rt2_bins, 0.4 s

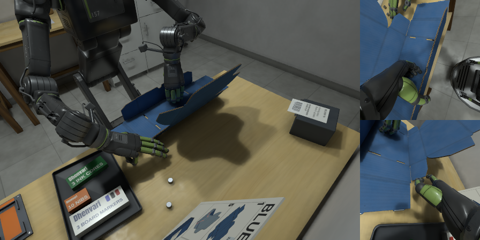R 560 -252 784, -1 1 -100, 50 86 0, 47, tips 52 86 76, 26 143 97, 4 154 102, -18 145 97, -19 38 55. L 404 44 813, -34 25 -91, -69 58 42, 68, tips 15 -4 125, 23 -85 126, 3 -90 124, -13 -89 122, -28 -91 109. Base. Camera 965 -391 1327, -55 47 -70, 68 73 -5

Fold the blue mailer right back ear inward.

0 128 128 128 128 128 128 131 128 128 128 128 128 128 128 128 128 128 128 128 128 128 128 129 129 128 130 132 118 64 128 128 128 126 125 127 129 128 128 128 128 128 128 128 128 128 128 128
